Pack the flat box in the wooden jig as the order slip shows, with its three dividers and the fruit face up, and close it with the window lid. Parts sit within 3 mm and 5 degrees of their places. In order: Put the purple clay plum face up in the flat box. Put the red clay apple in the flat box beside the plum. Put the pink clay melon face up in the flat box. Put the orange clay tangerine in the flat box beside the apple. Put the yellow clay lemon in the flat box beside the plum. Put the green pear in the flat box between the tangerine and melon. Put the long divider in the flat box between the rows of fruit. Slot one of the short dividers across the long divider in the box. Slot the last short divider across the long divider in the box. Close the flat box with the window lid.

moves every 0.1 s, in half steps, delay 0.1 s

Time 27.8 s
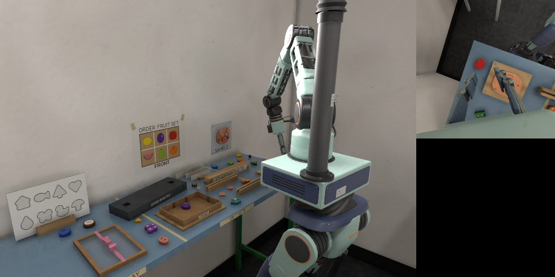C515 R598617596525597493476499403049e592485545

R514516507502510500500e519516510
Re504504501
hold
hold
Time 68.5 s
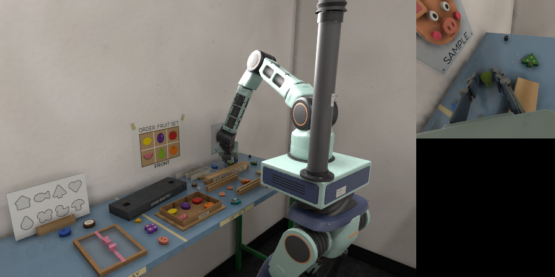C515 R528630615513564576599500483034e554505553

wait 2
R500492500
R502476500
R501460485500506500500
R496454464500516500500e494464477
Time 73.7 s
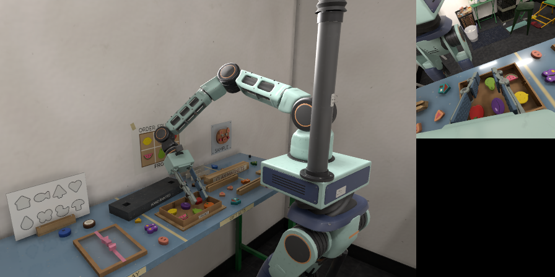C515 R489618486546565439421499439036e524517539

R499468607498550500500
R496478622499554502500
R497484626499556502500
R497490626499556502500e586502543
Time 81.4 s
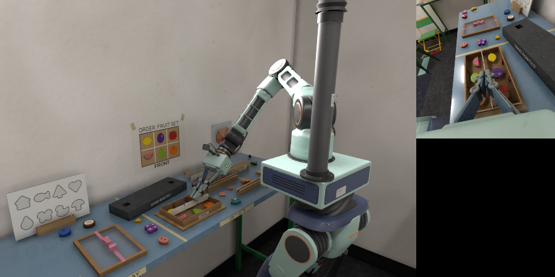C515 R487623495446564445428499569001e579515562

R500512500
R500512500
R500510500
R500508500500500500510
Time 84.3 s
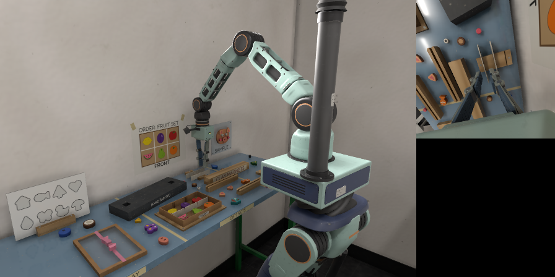C515 R491618574499600500428499570022e537487530

hold
hold
R502512500
R500524498500500498500
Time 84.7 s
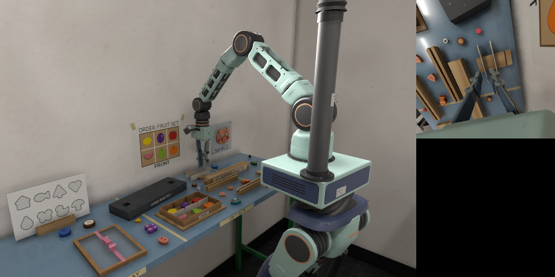C515 R491619574499600501428499570022e537488530

R500530498
R500528500500498500500e497518515
R502524501
R500518500
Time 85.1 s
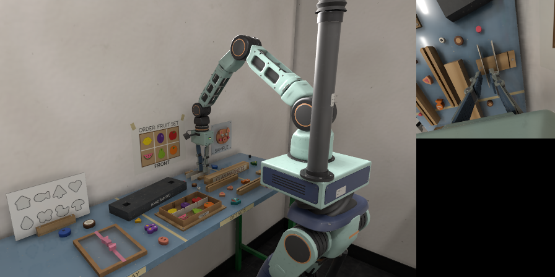C515 R491625574500600500428500569022e536491532

R498512499
R500504500
hold
hold
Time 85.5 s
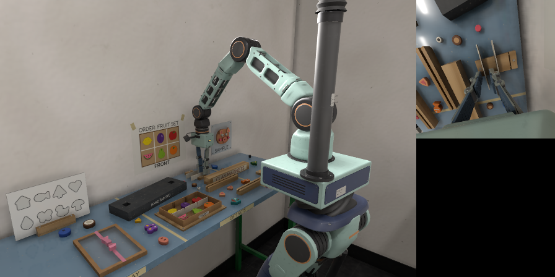C515 R491627574500600500428499569022e535492533

R500500500500500500478
hold
hold
hold
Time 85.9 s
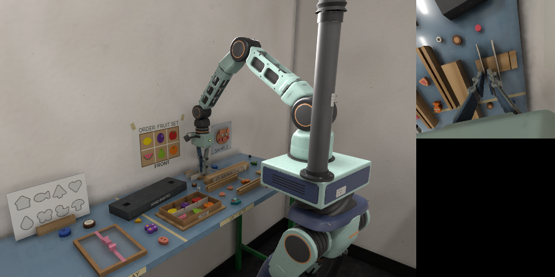C515 R491627574499600500428499569001e535492533

R500496500
R500480500
R499462496
R496448482500490500500
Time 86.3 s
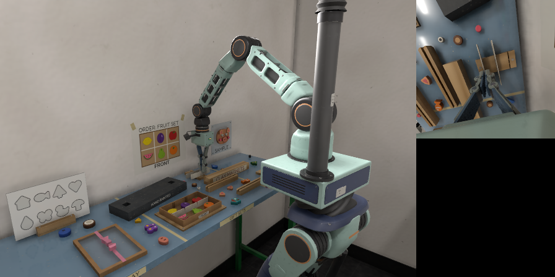C515 R491624574499600500428499569001e536491532

R491440463500476500500
R487446427500454498500
R483456395500432498500
R481472379500424498500
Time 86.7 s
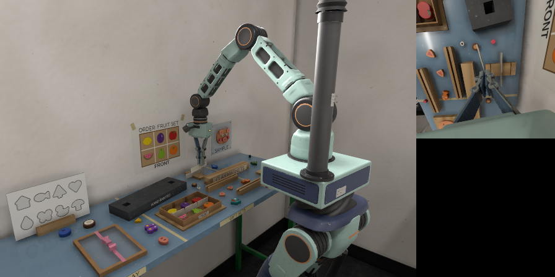C515 R489612562499600501413499549001e539482526

R482484373498422499500
R483494370498422500500
R486502365498420500500e501482469
R491508368498424500500
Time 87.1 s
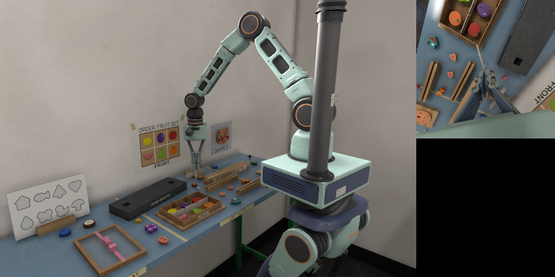C515 R485609531499600501401499484001e540473513

R494514370498424500500
R498522379498430500500
R501530391500438500500
R502534423500458500500
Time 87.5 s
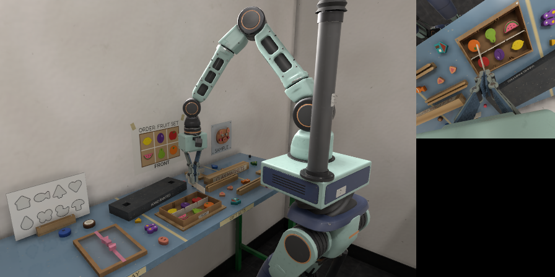C515 R484614504499600501423500436001e536473506

R502532456498476500500
R502520483
hold
hold
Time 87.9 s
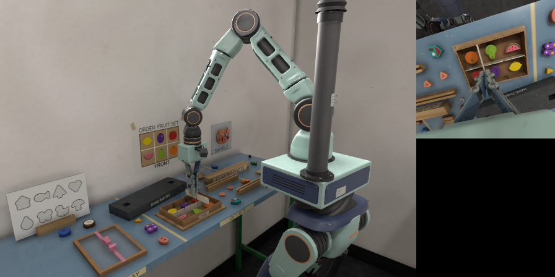C515 R484618498499600500431499428001e533475505

R500500500500500500500
hold
hold
hold
R500500502505500503500
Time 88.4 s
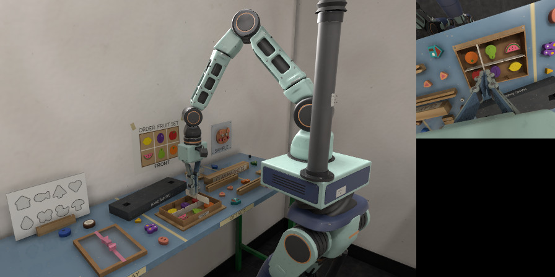C515 R484618498499600500431499428001e533475505

R500500502511500512500
R500500500514498515500
R501504498509498512500
R501508498
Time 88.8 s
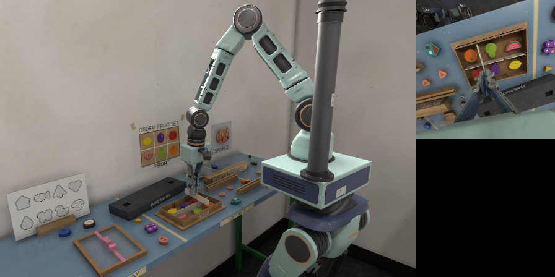C515 R484619498490599507431499427001e532472496

R502508500
R502506500499500496500
R501506498497500495500
R500506500494500493500
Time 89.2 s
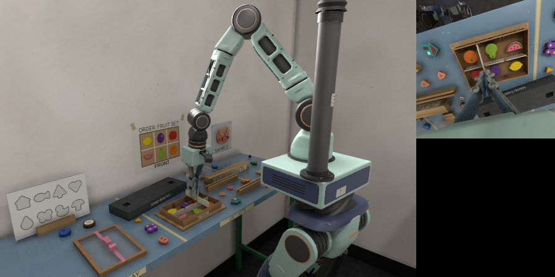C515 R485620498492599507431499427001e532472496

R500508502492500494500
R499508502492500494500
R498508500494500493500
R496508501
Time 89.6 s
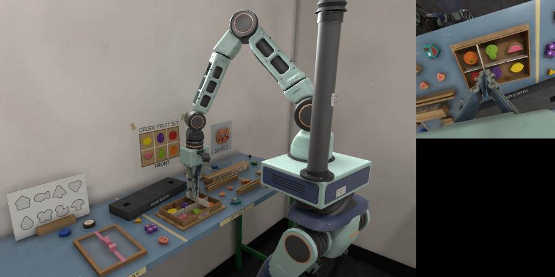C515 R484622498497600501431499427001e530476504

R496510501498500499500
R499510502498500499500
R499510502
R499512502
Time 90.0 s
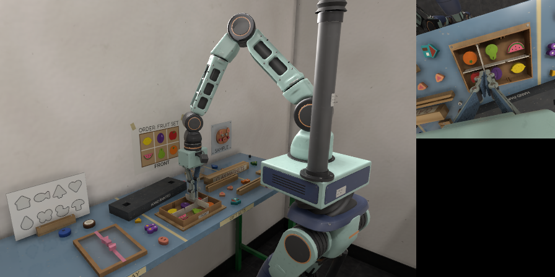C515 R484624499499600500431499427001e529478505

R500512500
R500512500
R500512500
R500510500500500500510
